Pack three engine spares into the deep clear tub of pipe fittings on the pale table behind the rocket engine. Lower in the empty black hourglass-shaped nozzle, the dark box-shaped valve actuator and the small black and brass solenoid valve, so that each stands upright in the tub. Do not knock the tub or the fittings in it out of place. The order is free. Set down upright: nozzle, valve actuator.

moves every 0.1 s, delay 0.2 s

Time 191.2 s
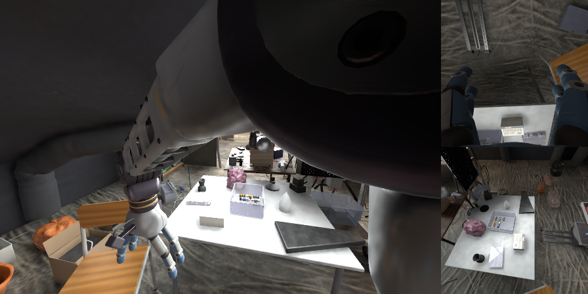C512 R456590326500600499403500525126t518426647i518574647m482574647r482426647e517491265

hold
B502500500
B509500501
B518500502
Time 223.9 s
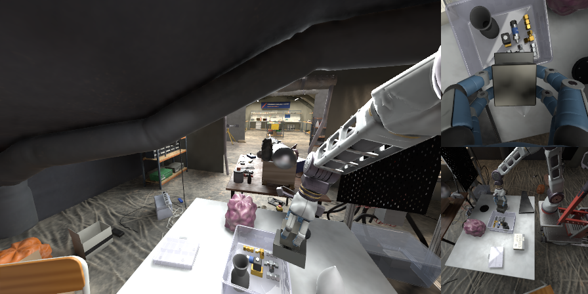C512 R556598354479597511547500588053t519465646i518535646m482535646r482465646e555487268

R467501482500491501500i500463487m500463488r500536488
R481500490
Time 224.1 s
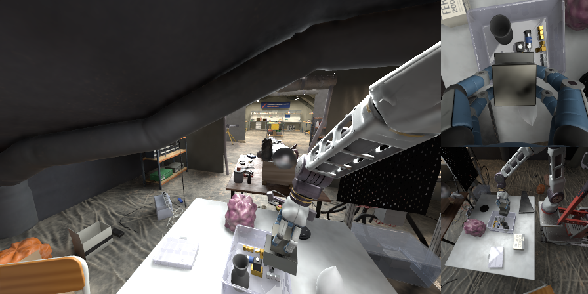C512 R546599349477597510539500592053t519466646i518535646m482535646r482465646e553485265

R494499496500498501500
R500498500
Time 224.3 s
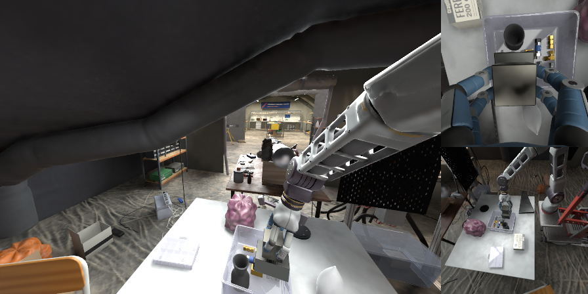C512 R541599346476597509534500594053t519466646i518535646m482535646r482465646e552485264

hold
R501500500
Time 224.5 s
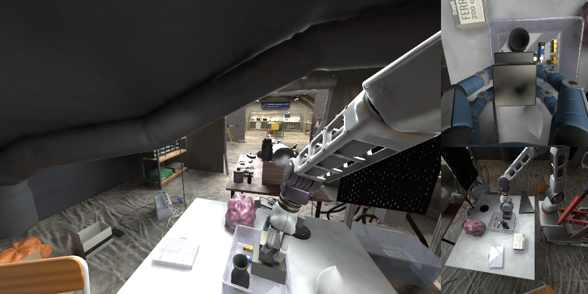C512 R539600345476597508533500595053t519466646i518535646m482535646r482465646e551485263

R502514500
R503530500500501500500
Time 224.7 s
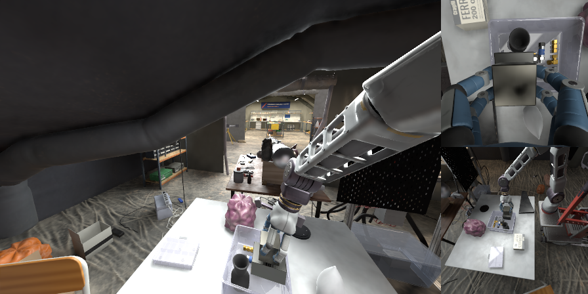C512 R539600345475597508532500595053t519466646i518535646m482535646r482465646e551485263

R502544500
R501548500
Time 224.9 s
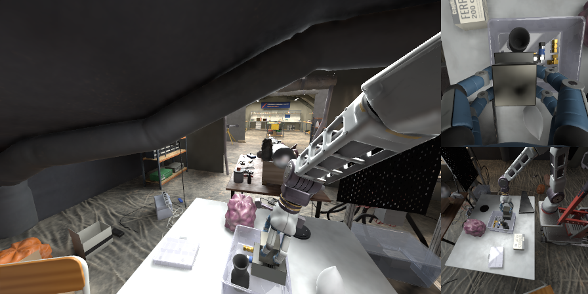C512 R540604345475597508533500595053t519466646i518535646m482535646r482465646e552486267

R501547500
R501540500
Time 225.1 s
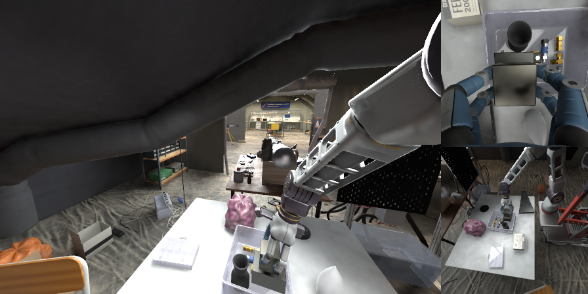C512 R540614345476597508533500594053t519466646i518535646m482535646r482465646e552489274

R501530499
R500519499
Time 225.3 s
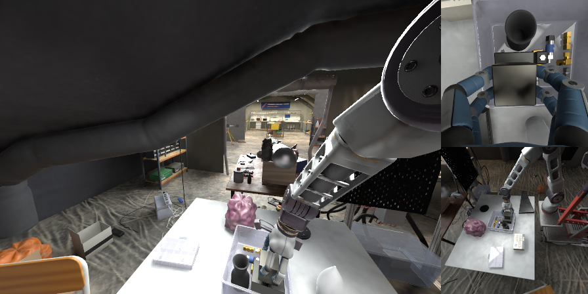C512 R540624346476597508533500594053t519466646i518535646m482535646r482466646e552492281

R500508500
hold
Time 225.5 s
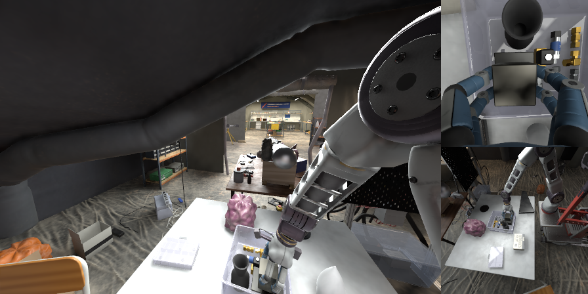C512 R540630345476597508533500594053t519466646i518535646m482535646r482465646e553494284

hold
R500504500t500519495i500471492m500471492r500528492
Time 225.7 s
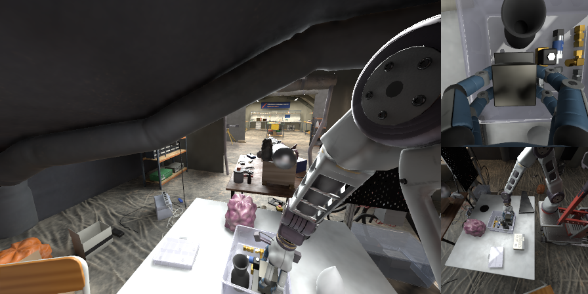C512 R540630346476597509533500594054t519465646i518535646m482535646r482465646e553494284

Rt500506499i500490499m500490499r500510499
Rt500499500i500500501m500500501r500500501
Ri500501500m500501500r500500501
Rm500501500r500501500
Rt500500499i500501500r500500499
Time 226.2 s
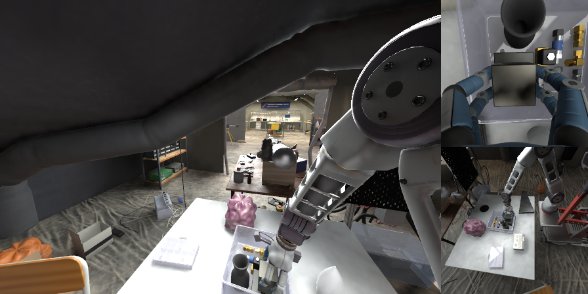C512 R540631346476597509533500594057t519463646i518536647m482536647r482463647e553495285

Rt500498500i500502500m500502500r500498499
Rt500493501i500507500m500507500r500493500
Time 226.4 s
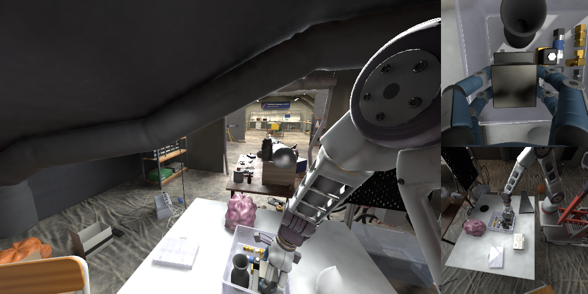C512 R540631346476597509533500594058t519463646i518537646m482537647r482463647e553495285

Rt500491501i500508500m500509500r500492500
Rt500494500i500506500m500506500r500494500
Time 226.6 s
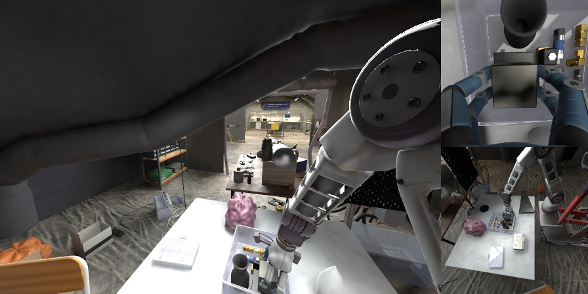C512 R540631346476597509533500594060t519462646i518538647m482538647r482462646e553495285

Rt500498500
hold
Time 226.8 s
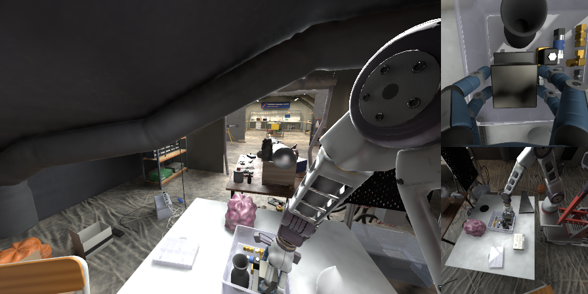C512 R540631346476597509533500594074t519455647i518544647m482545647r482456646e553495285

R500498500
R500489500
R500478500
